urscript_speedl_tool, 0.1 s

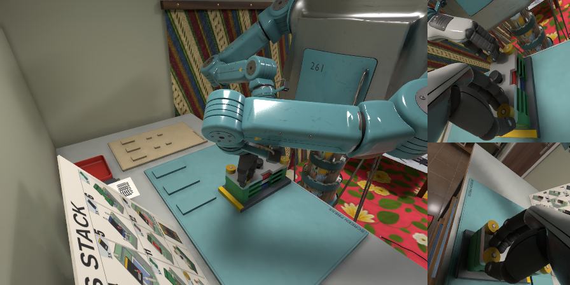R 161 344 536, 0 100 0, 15 0 -99, 21, tips 11 29 124, 24 64 125, 6 66 125. L 73 344 410, 0 100 0, -40 0 -92, 22, tips 17 -29 124, 24 -65 126, 6 -66 126. Base. Camera 443, 0 52 86, 100 0 0

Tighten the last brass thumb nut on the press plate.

speedl(in_tool([0.000, 0.000, 0.000, 0.00, 0.00, 0.00]), a=5) # right
rq_move(187) # right
set_thumb([-0.002, -0.027, 0.002]) # right
set_index([0.000, 0.000, 0.000]) # right
set_middle([0.000, 0.000, 0.000]) # right
speedl(in_tool([0.000, 0.000, 0.000, 0.00, 0.00, 0.00]), a=5) # left
rq_move(185) # left
set_thumb([0.000, 0.013, 0.000]) # left
set_index([0.001, -0.023, -0.001]) # left
set_middle([0.000, -0.028, 0.002]) # left
set_base([0.000, 0.000, 0.00])
